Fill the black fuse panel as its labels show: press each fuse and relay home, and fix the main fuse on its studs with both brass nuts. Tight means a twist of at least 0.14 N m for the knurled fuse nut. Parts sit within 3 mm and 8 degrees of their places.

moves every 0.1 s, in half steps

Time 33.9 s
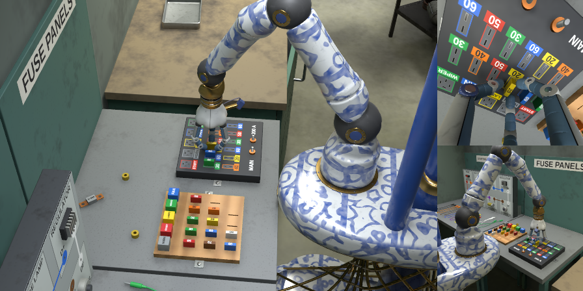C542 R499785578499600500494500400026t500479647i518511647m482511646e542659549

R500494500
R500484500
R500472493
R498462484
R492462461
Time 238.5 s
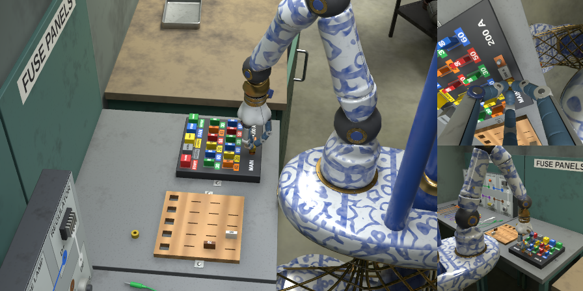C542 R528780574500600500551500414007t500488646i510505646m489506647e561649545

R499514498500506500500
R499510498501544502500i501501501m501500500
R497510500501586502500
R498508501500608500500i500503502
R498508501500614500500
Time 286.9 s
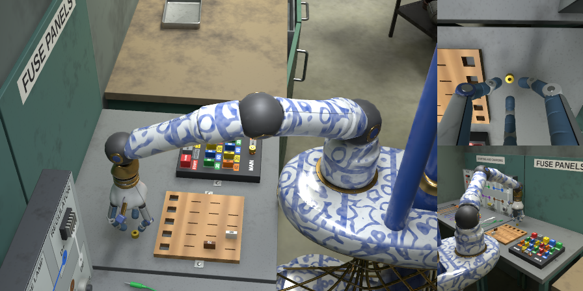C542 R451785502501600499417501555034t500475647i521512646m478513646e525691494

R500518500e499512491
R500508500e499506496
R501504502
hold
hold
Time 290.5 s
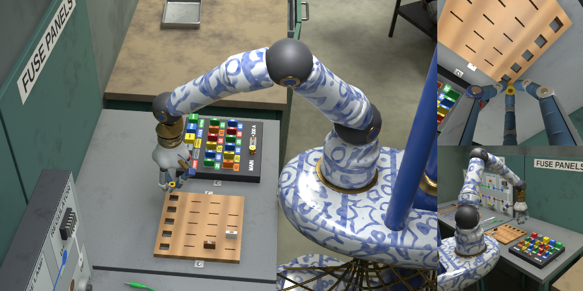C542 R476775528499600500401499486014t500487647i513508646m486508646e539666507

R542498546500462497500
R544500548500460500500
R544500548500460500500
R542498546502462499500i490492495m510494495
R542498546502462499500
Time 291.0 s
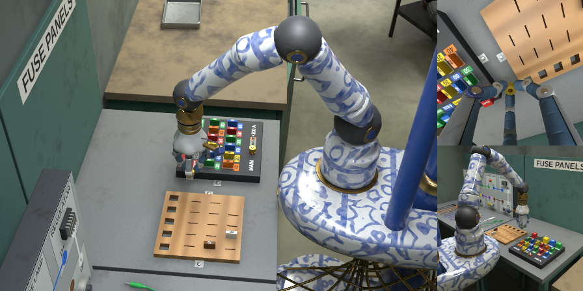C542 R487775541500600500412500452014t500487647i513508647m486508646e544659517

R544500545500460500500
R542500546500462500500
R544500548500462500500
R544498548500460500500
R542498546502460499500
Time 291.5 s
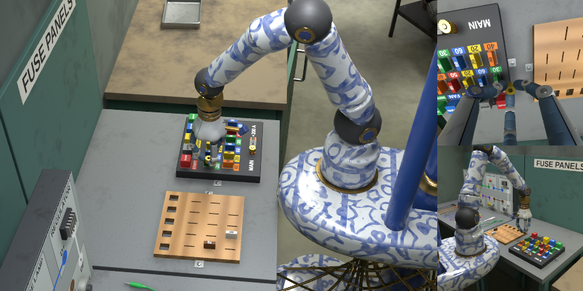C542 R499775554499600500436499423014t500487647i513508647m486508646e549654527

R542500546500462497500
R544500545499462498500e516490526
R542498546500460500500
R544500548500460500500
R544500548500460500500
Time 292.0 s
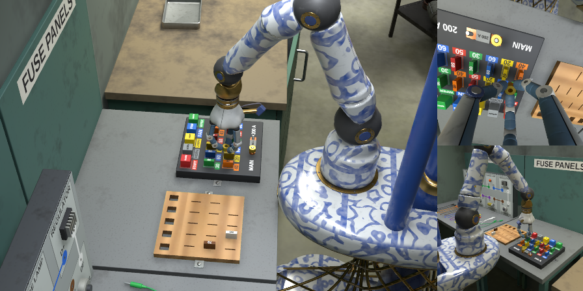C542 R511775566499600499467499406014t500487647i513508647m486508646e554651535

R542500546500460500500
R546498548502464499500
R555500559502472499500
R563502568500484500500
R557504563500492500500
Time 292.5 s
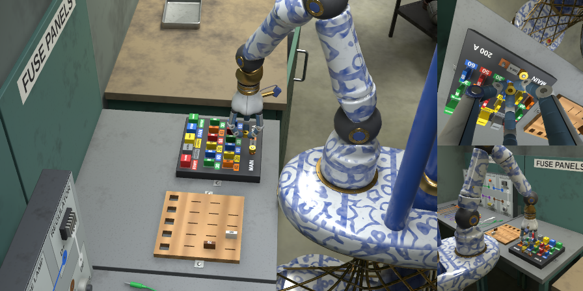C542 R525775582499600499492499400014t500487647i513508647m486508646e560649543

R545508549
R524514527
R509520509
R500516500
R500510500
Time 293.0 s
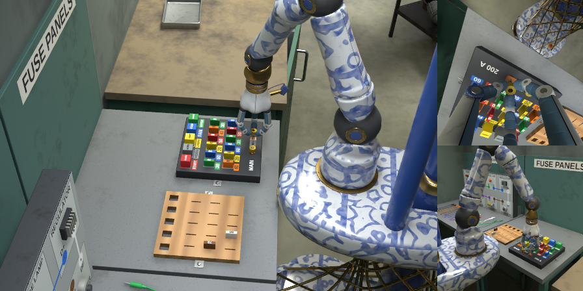C542 R530779587499600500492500400014t500487647i513508647m486508646e558650548

R500504500
hold
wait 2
R500504500
R500510500
R501510502
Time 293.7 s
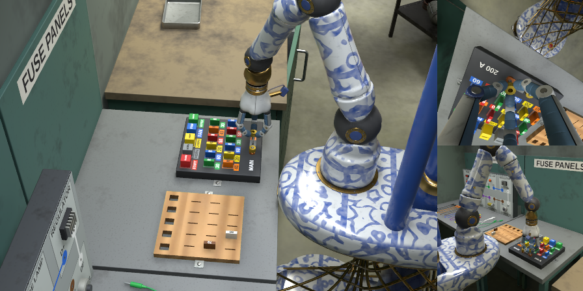C542 R530780587500600500492500400014t500487647i513508647m486508646e556651548

R501508502
R500508500
R500510500
R500510500
R500508500t500507497i492494495m507495496
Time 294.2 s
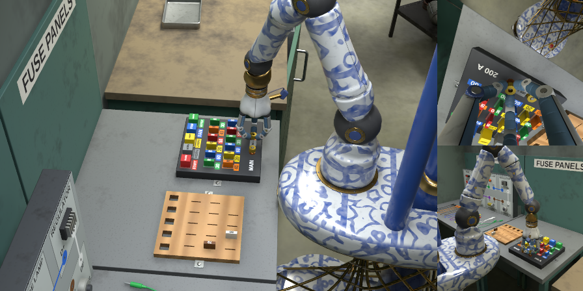C542 R530783587500600500492500400014t500486647i513508647m486508646e554652550

Rt500502499i497498499m502498499
Rt500499500i501500500m499500500
Rt500499500i501501500m499501500
Rt500498500i502501500m499501500
Rt500498500i502501500m498501500
Rt500496500i503502500m497502500
Rt500496500m498501500
hold
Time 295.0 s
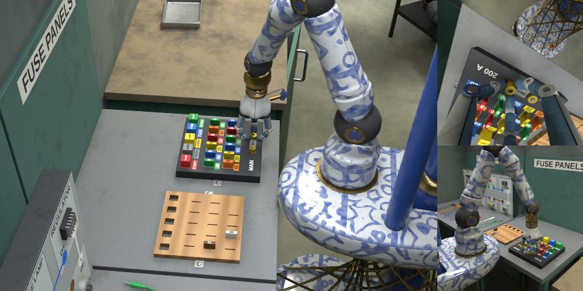C542 R530783587499600500492500400024t500481647i517510647m482510646e554652550

Rm501500500
Ri500500499
R500498500
R500494500t500504500i497498500m501499501
R500480500t500506499i496498500m503498500
R500468500500496500500t500506500i496498500m504497500e519488479
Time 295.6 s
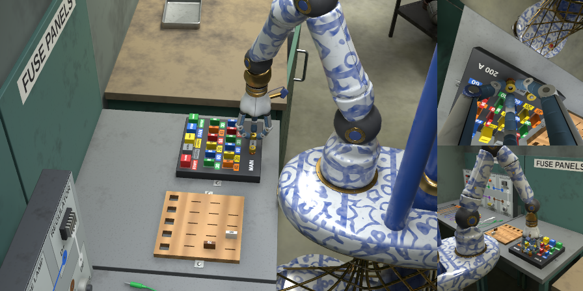C542 R530781587499600500493500400018t500484647i515509647m484509647e556651549

R500474500500474500500t500505500i495497500m505497500
R499488498500450500500i496497500m504498500
R498498501500440500500t500502499i498499499m502499499
R500498500500442500500t500505498i494496497m506497497
R500498500500464500500t500501500i499499500m502499500
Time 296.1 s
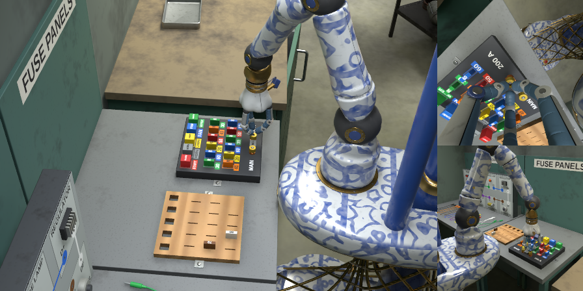C542 R530778587500600500535500406005t500490646i509505645m490506645e559650548

Rt500499501
hold
hold
R500508500
R500516500e490506514
R500518500e493506517
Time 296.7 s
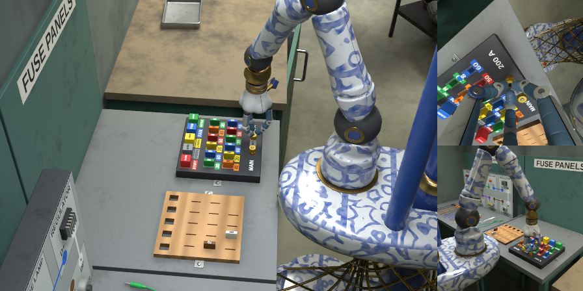C542 R530780587500600500537500407007t500488647i510506646m490506646e559650550

R500514500500508500500e496506515
R500508500500544500500e499504508
R500508500500584500500
R500508500502606499500i499502501
R500508500500612497500
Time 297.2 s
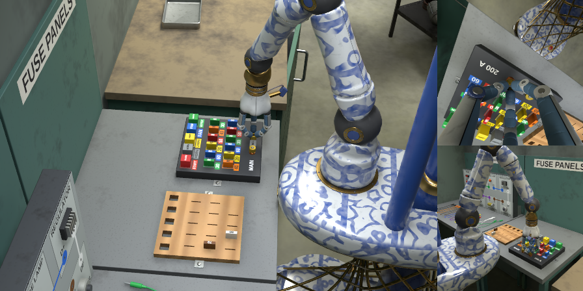C542 R530781587500600500487500401007t500488647i511504646m490506646e558651550

R500508500499610498500m499500501
R500508500500610500500i499503501m499500501
R500508500502610499500
R500508500500610497500e471510479
R500508500499610498500e468512476
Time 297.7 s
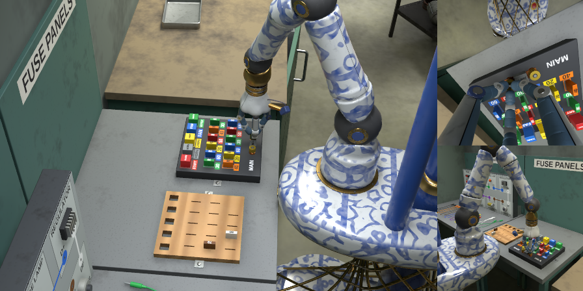C542 R530781587500600500409500458007t500488647i510505646m490506646e553652546

R500508500500612500500t500501499i499504501
R500508500502612499500
R500508500500610497500
R500508500500610497500m499500502
R500508500500612500500e463518472
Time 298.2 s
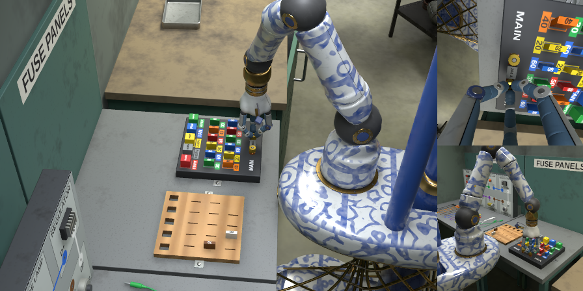C542 R530781587500600500416500554006t500489646i510505646m490506646e547655539

R502508499500610500500i499505502e461522469
R502508499500610497500i499505501
R502508499500610497500t500499501m498500502
R500510500500610500500
R500510500500610500500
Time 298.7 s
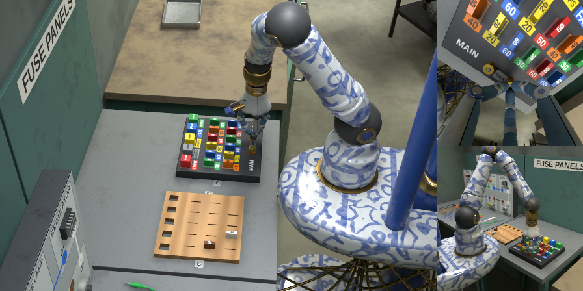C542 R530781587500600500501500600007t500488647i510506647m491505647e539660531

R500508500500610500500m497501501e457536467
R499508498500612500500e456542465
R499508498500612500500
R500508500499610498500m497502502
R500508500499610498500
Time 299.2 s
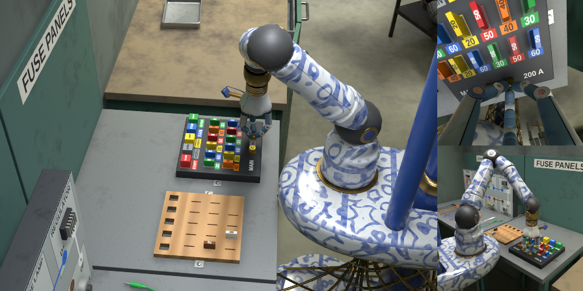C542 R530781587500600500585500553007t500488647i509507646m490505646e530669522

R500508500502612499500e467544474
R500508500502604499500i501502501e470542475
R500508500500564500500e481528487
R500508500500526500500m497503502
Ri501501501
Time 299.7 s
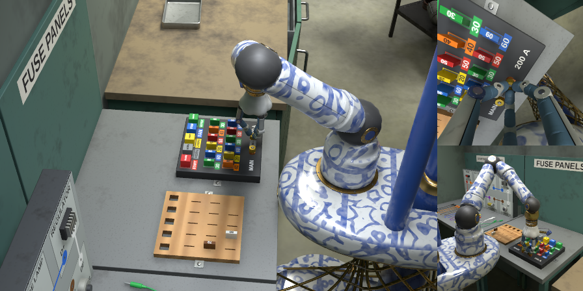C542 R530781586500600500599500486007t500488647i509507646m490505646e524676517

hold
R500506500i502501501
R500498500
R500492500500492500500i502500501
R500490500500456500500m499501500
R498494501501416502500i500498500m501499499
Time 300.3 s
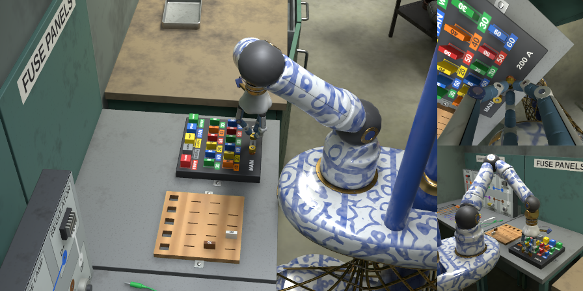C542 R530780586500600500600500508010t500488647i511507647m488507648e526674517

R500498500498396501500m502498499e529460524
R500498500498392501500i499499499
R500498500500390500500
R500498500500390500500e534464530
R500498500500390500500
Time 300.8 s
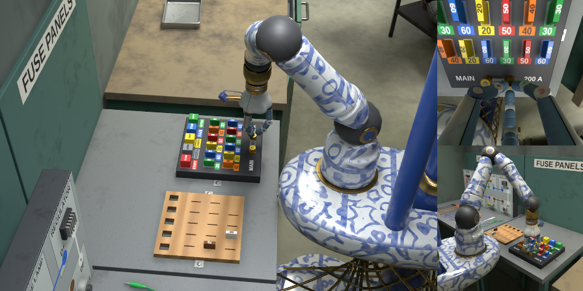C542 R530779586500600500547500588008t500488647i510506646m490506647e535664525

R498498501498390501500
R500498500498390501500e533472533
R500498500500390500500
R500498500500390500500
R500498500498394501500
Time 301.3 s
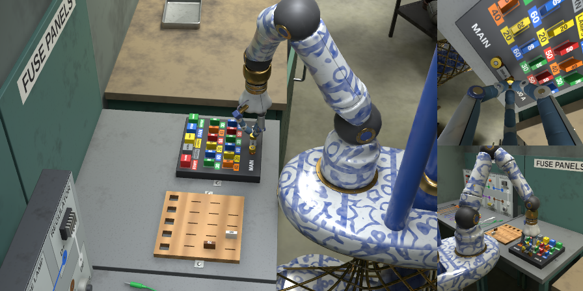C542 R530779587500600500450500587008t500488647i510506646m490506647e544656534

R500500500498394501500
R500500500500392500500e526488526
R500498500500392500500
R500498500498392501500
R501498502498390501500
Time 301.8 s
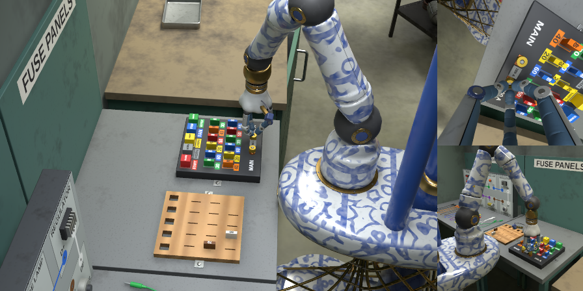C542 R530779587500600500400500505008t500488647i510506646m490506647e552652541

R501498502500390500500e517494517
R500498500500392500500
R499500498500394500500
R500500500498390501500
R500498500498392501500
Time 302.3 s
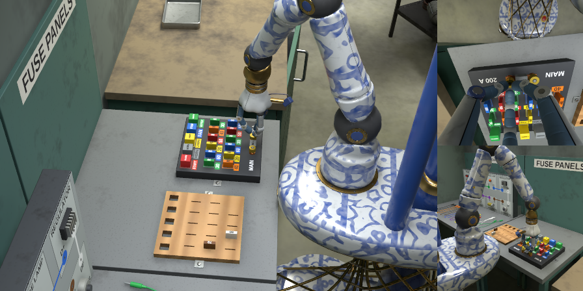C542 R530778587500600500443500418008t500488647i510506646m490506647e557651547

R500498500500392500500
R500498500500390500500
R500498500498390501500e510498510
R500498500498400501500
R500500500501438502500
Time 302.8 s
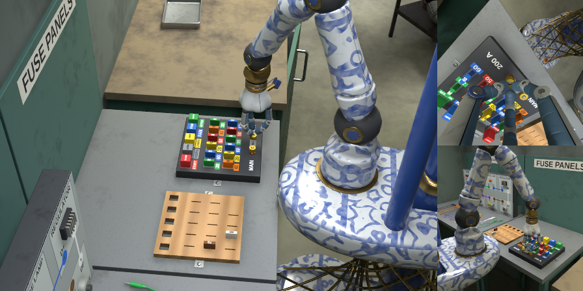C542 R530778587500600500533500406008t500488647i510506646m490506647e561650550

R501500502501476502500
hold
hold
R500510500
R500518500
